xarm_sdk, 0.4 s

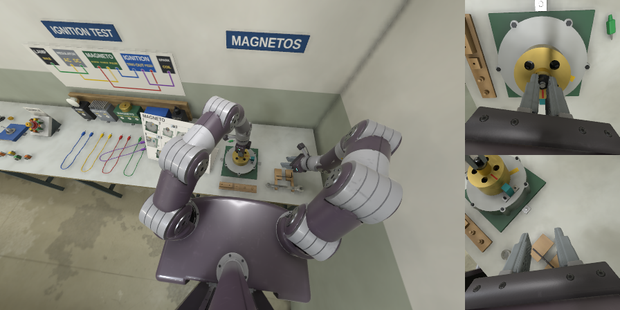R 425 -240 935, 39 47 -79, 76 -65 -1, 41. L 468 8 916, 0 -1 -100, 98 -22 0, 16. Base. Camera 9 6 1687, 49 6 -87, 11 -99 0
right.set_servo_cartesian([425.0, -240.0, 934.6, -179.6, -38.0, 49.4])
right.set_gripper_position(366)
left.set_servo_cartesian([467.9, 7.9, 916.3, -179.9, 0.3, 77.6])
left.set_gripper_position(146)
base.move(0.0, 0.0, 0.0)

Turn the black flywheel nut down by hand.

left.set_servo_cartesian([467.8, 7.9, 915.4, -180.2, 0.5, 30.8])
left.set_gripper_position(0)
